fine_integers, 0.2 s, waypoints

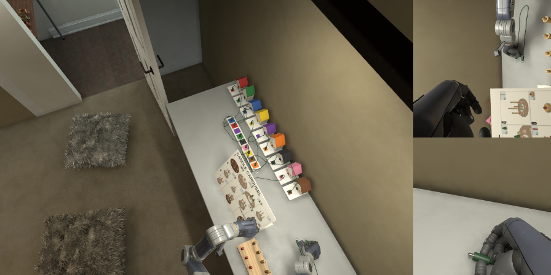R 657 44 -4, 24 40 -89, 87 -50 1, 0, tips 18 35 105, 19 56 107, 6 44 69, -10 40 62, -21 39 56. L 421 331 351, 55 32 -77, -50 87 0, 12, tips 17 -28 107, 17 -66 108, 6 -43 75, -10 -40 66, -21 -39 59. Base. Camera 184 288 1607, 27 35 -89, 75 -66 -3
65675,4373,-424,-24573,-14308,-6087,47,1800,3456,10542,1866,5647,10722,639,4360,6929,-954,3993,6177,-2054,3927,5588,42092,33115,35134,-6368,23765,2338,1151,1724,-2811,10670,1729,-6601,10815,613,-4324,7462,-1001,-4004,6624,-2106,-3916,5922,0,0,0

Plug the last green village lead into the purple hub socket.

65648,4349,1332,-24616,-14277,-6054,83,1796,4028,10314,1963,5060,10492,644,4364,6357,-942,4082,5729,-2088,4061,5181,42133,33139,37048,-6363,23769,2352,1146,1718,-2805,10671,1739,-6693,10739,581,-4378,7547,-1007,-4014,6649,-2074,-3916,5940,7,-47,3
